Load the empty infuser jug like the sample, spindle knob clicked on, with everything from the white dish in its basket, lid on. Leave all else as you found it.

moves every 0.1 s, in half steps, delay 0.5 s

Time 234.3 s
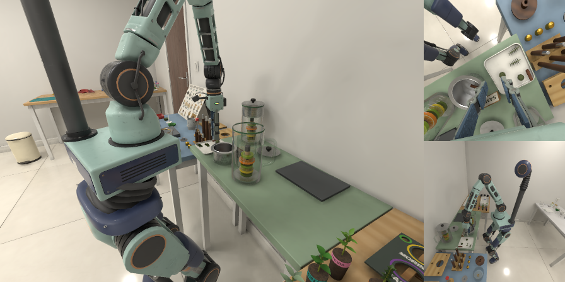C524 R499582457500600500486501599038e483439409

R486502525500538500500
R486504525500538500500
R483504524500538500500
R485506523500538500500
R488508520501536502500
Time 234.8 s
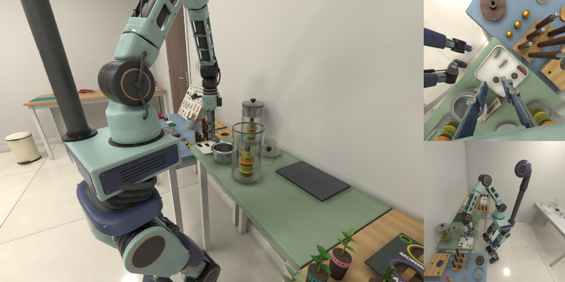C524 R495582464500600500521500598038e479440415

R490510516501536502500
R492512515500538500500
R492516515500538500500
R493518513500536500500
R495520507500536500500
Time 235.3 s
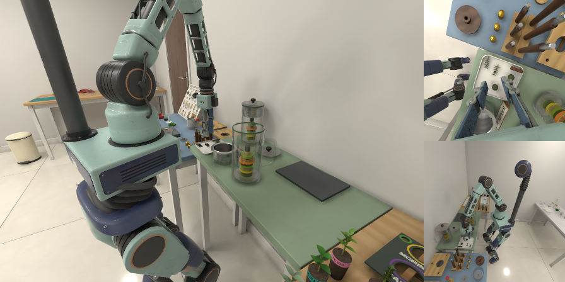C524 R492584470500600500554500584038e475442421

R496522506502536499500
R497524504502534499500
R498522501500530500500
R500512500500518500500
hold
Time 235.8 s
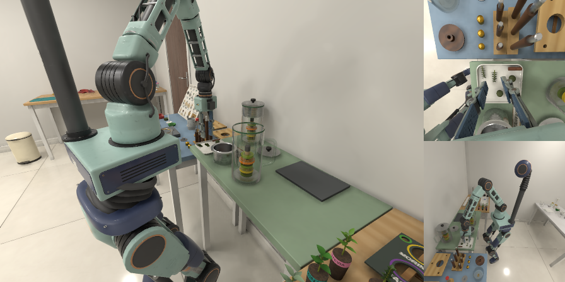C524 R490588473500600500580501560038e471445428

R500500500
R500500500500500500500
hold
hold
R502518499500500500487e514510506
